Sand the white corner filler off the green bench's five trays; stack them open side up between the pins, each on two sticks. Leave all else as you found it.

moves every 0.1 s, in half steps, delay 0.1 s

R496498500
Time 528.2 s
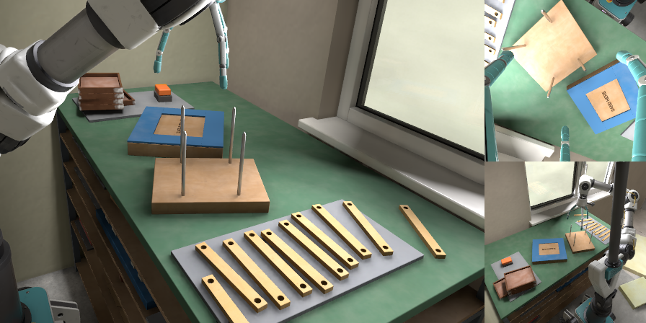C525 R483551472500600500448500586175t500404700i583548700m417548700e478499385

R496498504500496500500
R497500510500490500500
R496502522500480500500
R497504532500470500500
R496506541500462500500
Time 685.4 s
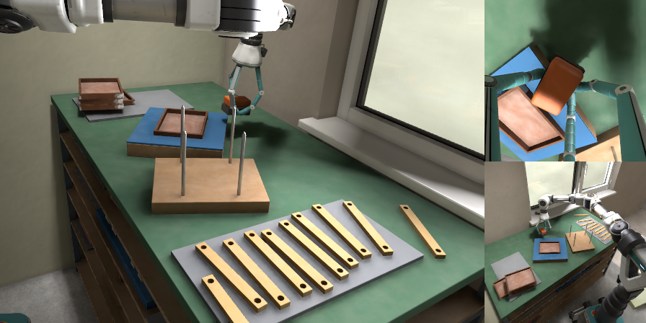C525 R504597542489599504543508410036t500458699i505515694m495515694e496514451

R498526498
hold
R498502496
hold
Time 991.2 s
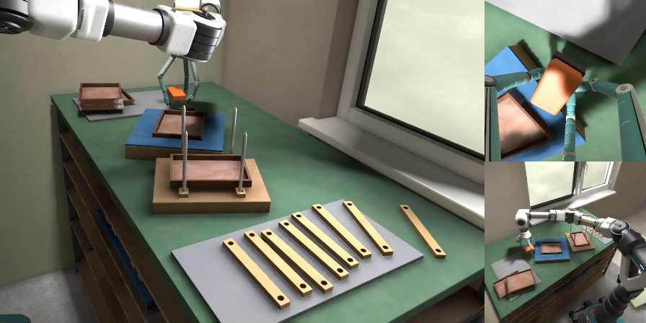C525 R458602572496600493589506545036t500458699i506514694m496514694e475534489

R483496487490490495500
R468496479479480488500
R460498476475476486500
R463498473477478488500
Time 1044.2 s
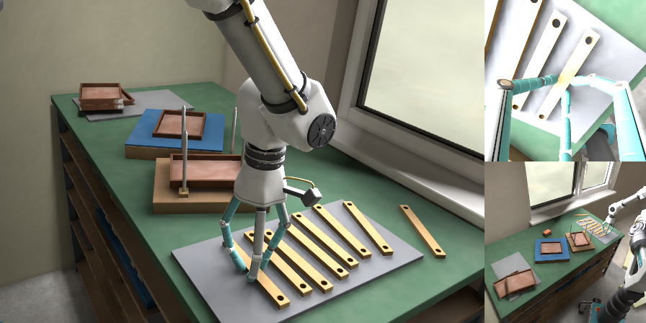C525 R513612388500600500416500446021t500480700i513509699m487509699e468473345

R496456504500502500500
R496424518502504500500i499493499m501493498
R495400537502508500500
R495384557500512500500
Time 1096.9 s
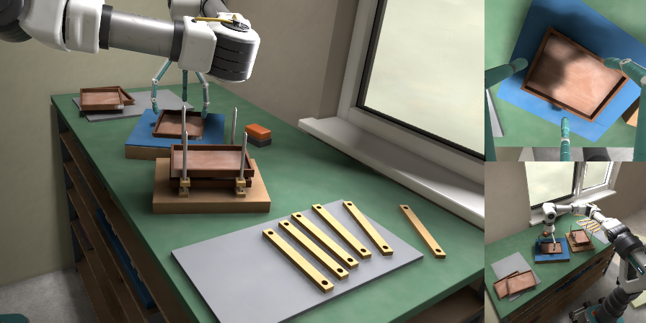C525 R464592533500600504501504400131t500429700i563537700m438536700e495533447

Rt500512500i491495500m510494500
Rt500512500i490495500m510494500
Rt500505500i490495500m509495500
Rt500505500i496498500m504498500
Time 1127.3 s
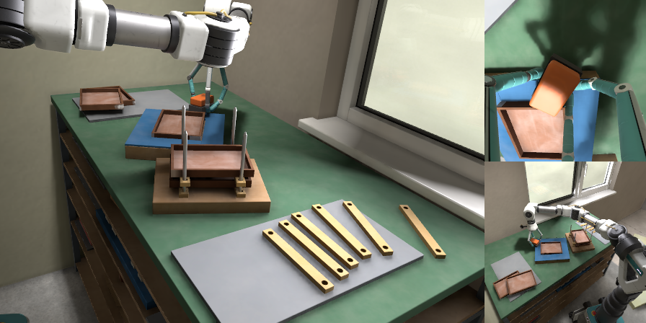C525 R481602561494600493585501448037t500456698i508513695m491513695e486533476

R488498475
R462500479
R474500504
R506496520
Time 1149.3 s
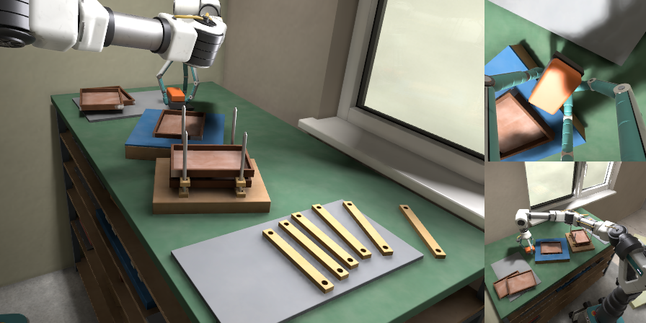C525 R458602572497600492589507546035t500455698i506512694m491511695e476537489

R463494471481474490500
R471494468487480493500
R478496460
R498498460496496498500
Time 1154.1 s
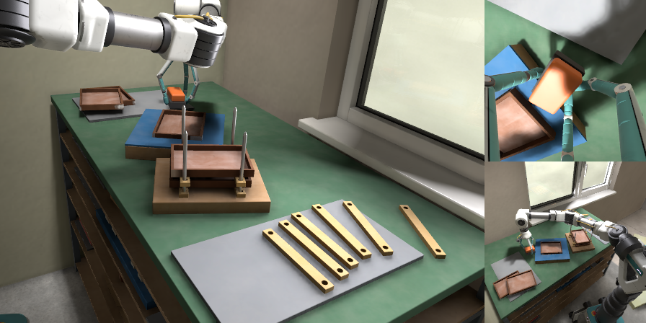C525 R458602571497600492589507545036t500455698i506512694m492511695e477537489

R458466439502470498500
R445474425502464496500
R438480415500460496500
R434488410500458496500
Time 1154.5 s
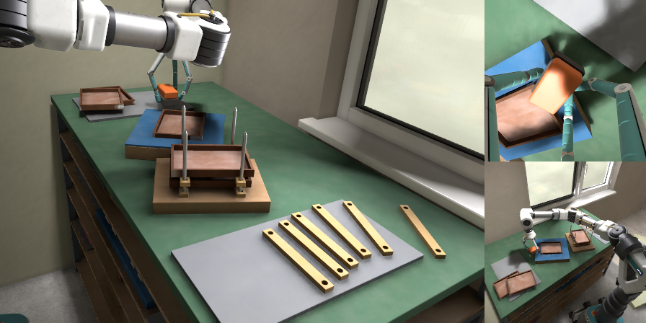C525 R452597562500600493580504559036t500455698i506512694m492511695e481535484

R431494408500456498500
R435498407500456498500
R440502409500456496500
R450508416500458496500
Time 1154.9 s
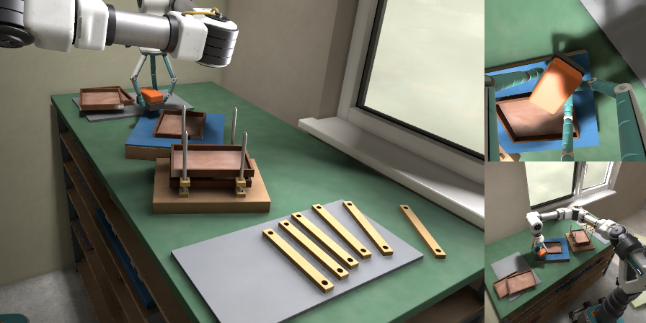C525 R441597547504600494563502577036t500455698i506512694m492511695e485534477

R465516423500462498500
R484524439500472498500
R498524456500480500500m498479497
R504518476
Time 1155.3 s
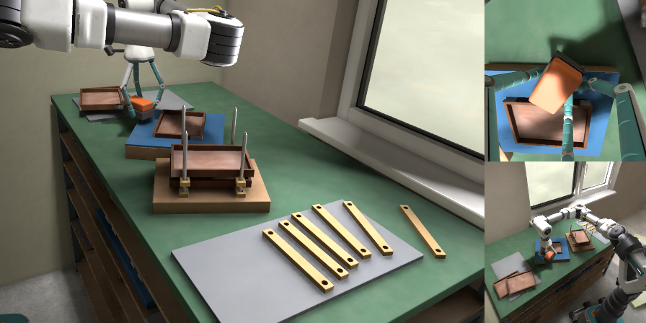C525 R436600535507600496546500589036t500455698i506512694m492511695e488532471

hold
R499500494
hold
hold
hold
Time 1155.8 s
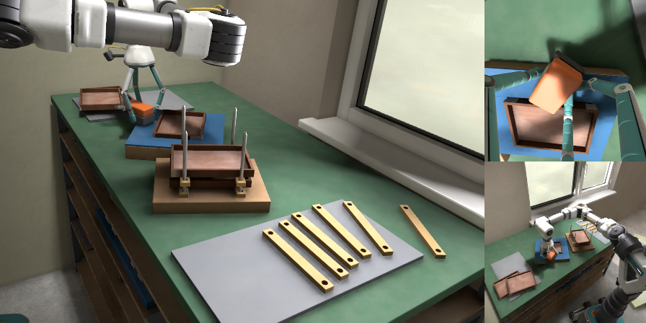C525 R437602533507600496544501590036t500455698i506512694m492511695e490531468

R495498533497502492500
R490500569493504485500
R485500598490508479500
R487500604490508479500
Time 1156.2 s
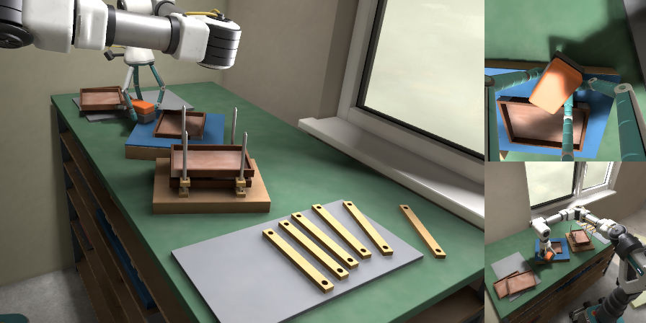C525 R437602540511599494545501589036t500455698i506512694m492511695e487534474

R509496578494506482500
R532494539
R532500477
R516504432
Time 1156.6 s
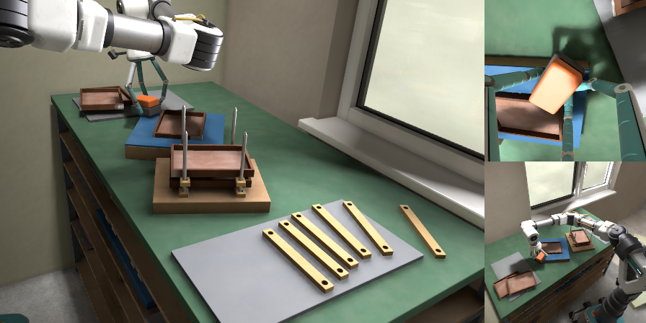C525 R439602551519597489548500588036t500455698i507512694m492511695e477539487

R488502461i497476495
R471494517t500539491i482484490m514484491
R486492549
R512492539i485482491m516483490
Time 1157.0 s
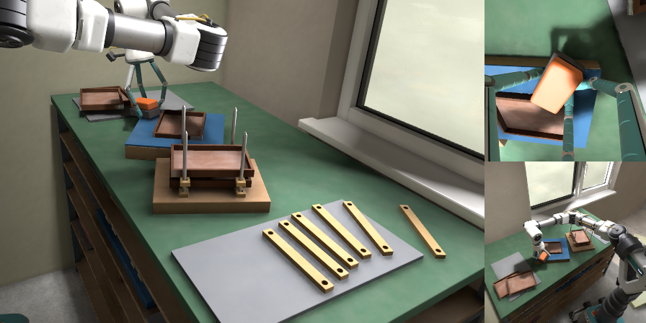C525 R438602548520598490548499588036t500457698i507514694m493514695e479538485

R524498478t500536492i489479493m512479492
R514502432t500536492i487481492m512481492
R486500461m509481493
R469494517i484481491m505481494
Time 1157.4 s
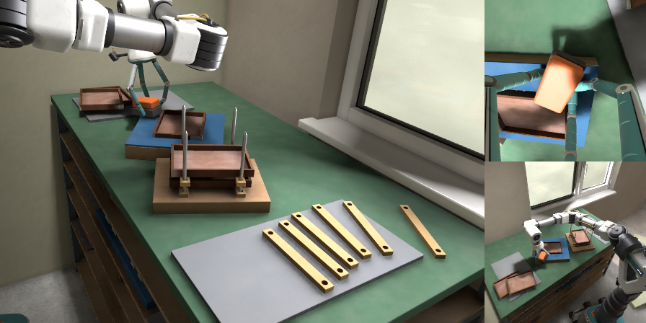C525 R440603546520598490548499588036t500459698i507515694m498515693e480538484

R486492549
R512494539i487480492m509479494
R526498478
R514502432
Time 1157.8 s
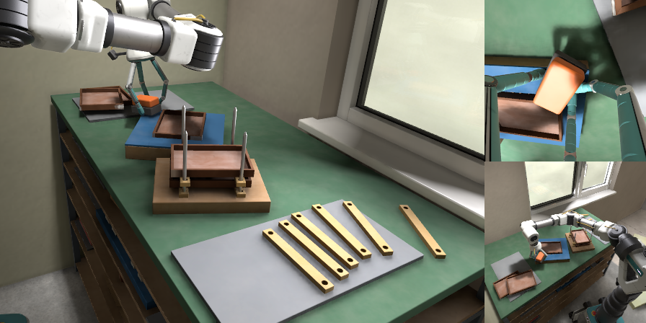C525 R439602552520597489548500588036t500459698i504516694m496516694e477539488

R484500461
R469496515i484479491m505478494e480504526
R486492549
R514494539
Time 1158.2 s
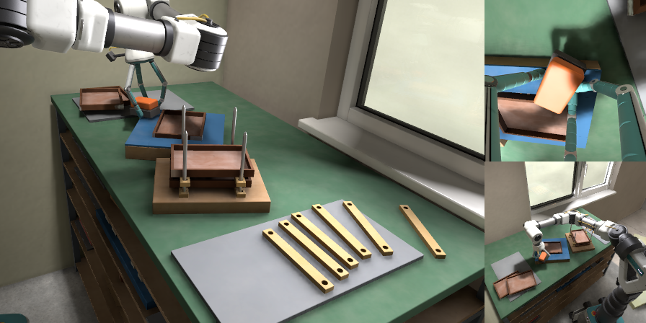C525 R438602548520598490548499588036t500459698i505516694m496516694e479538485

R526498478i488479492m509478493
R514502432
R484500461
R469494517i485479491m505477494
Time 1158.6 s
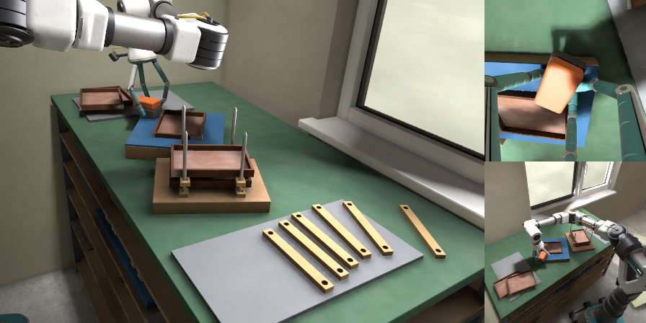C525 R440603546520598490547500588036t500459698i506515694m498516693e480537484

R484492550
R514494539
R526498478
R514502434
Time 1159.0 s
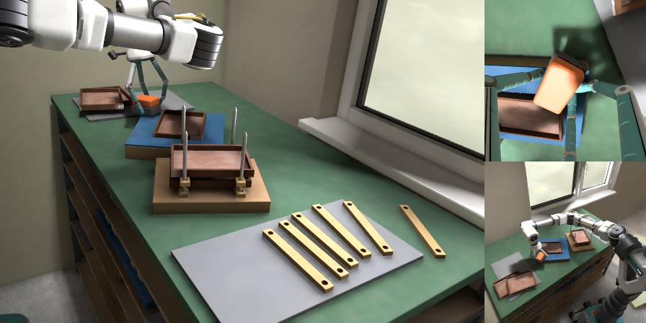C525 R439602552520597489548500588036t500459698i504515694m496516694e477538488

R484500461
R471494517
R486490549
R514492539
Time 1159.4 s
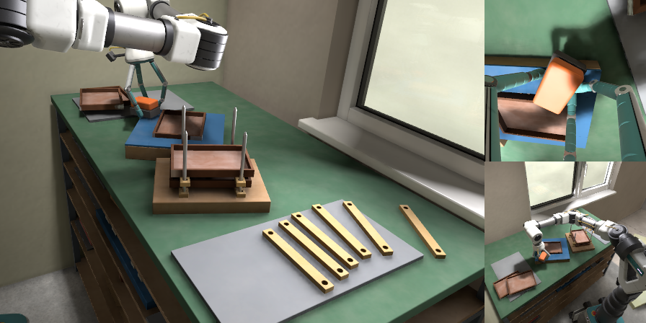C525 R438602548520598490548499588036t500459698i504515694m496516694e480538485

R524498478
R514502434
R484502461
R471494517m504476494
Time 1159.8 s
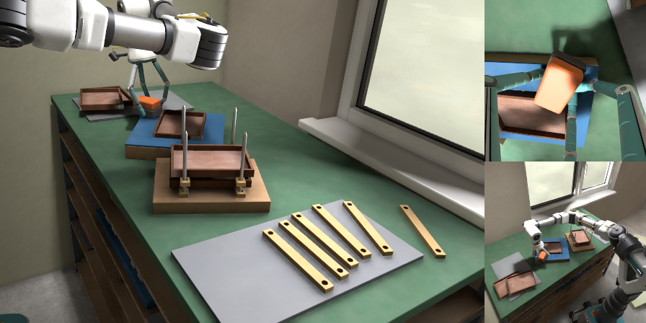C525 R440603546520598490547500588036t500459698i505515694m497516694e480538484

R486492549
R512494539i489479491m507476493
R524498478
R514502434
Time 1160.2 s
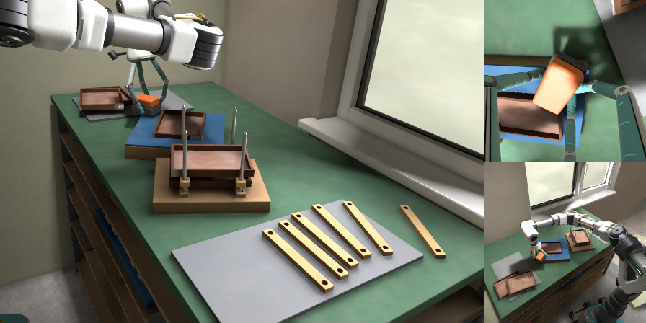C525 R439602552520597489548500588036t500459698i504515694m495515694e477539488

R484500461
R471494517t500536491i487479491m504476494
R486492549
R511494537
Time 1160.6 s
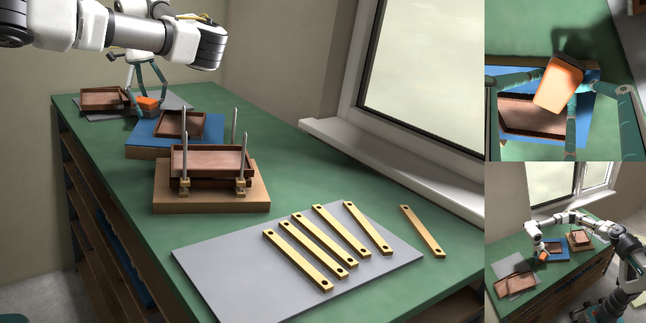C525 R438602548520598490548499588036t500459698i504515693m495515693e479538485

R524498478
R514502434
R485500463
R471494517m504475495
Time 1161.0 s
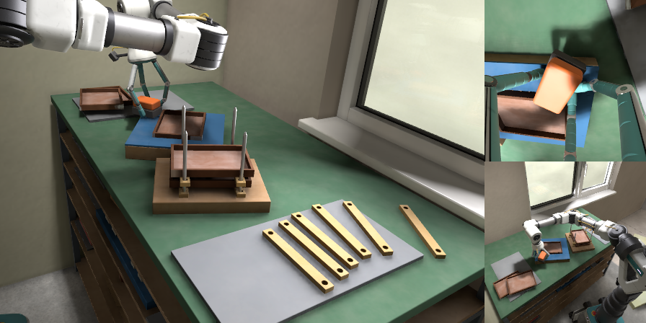C525 R440603546520598490547500588036t500459698i505515693m496516693e480538484

R486490549
R511492537i489479492m506475494
R524498480
R514502436
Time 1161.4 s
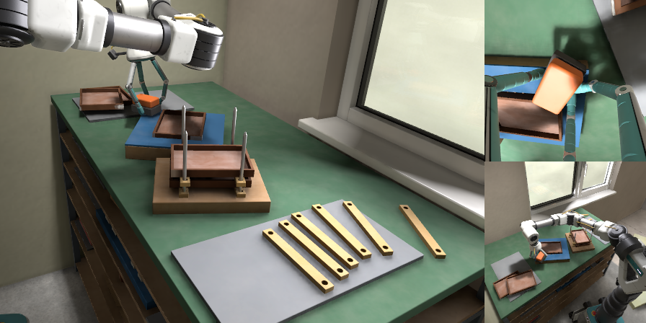C525 R439602552520597489548500588036t500459698i504515693m495515694e477539488

R487500463
R471494515m503475495
R486492545
R511494537m505475494
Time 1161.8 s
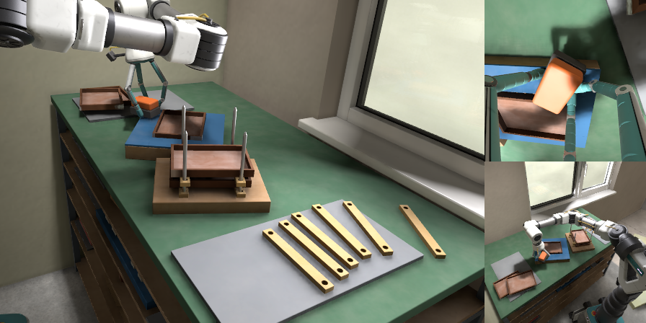C525 R438602548520598490548499588036t500459698i504515693m495515694e479538485

R524498482
R514502436
R485502445
R467498473500500500500
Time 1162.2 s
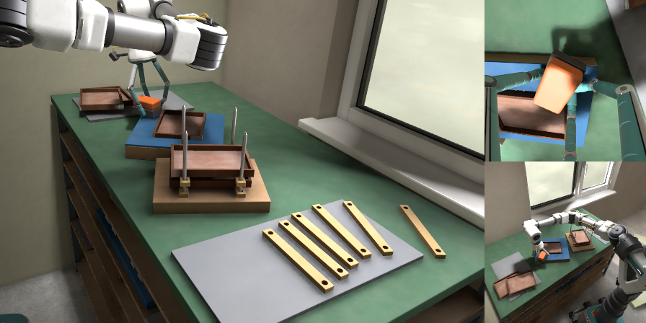C525 R440603547520598490547499588036t500459698i505515693m496515694e480538484

R470492479503498508500
R484492457505494516500
R504490429508492519500i490479492
R511490421510490521500
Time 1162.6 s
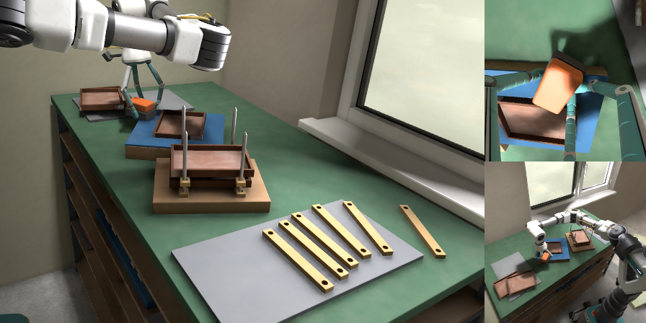C525 R436602542515599492546500589036t500459698i504515693m495515694e482537481

R507492443
R501494468503496510500
hold
hold
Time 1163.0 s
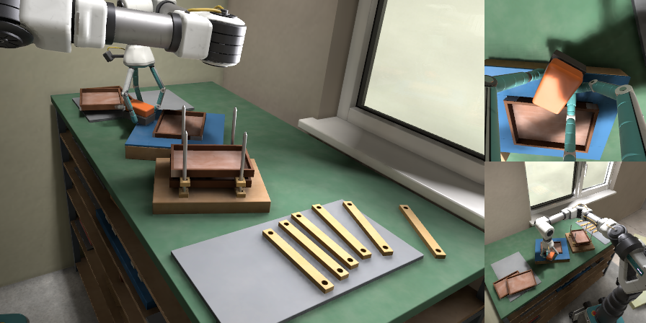C525 R437602533508600496542500591036t500459698i504515693m495515694e489531469

hold
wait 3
R500498500
Ri491479493m505474494
hold
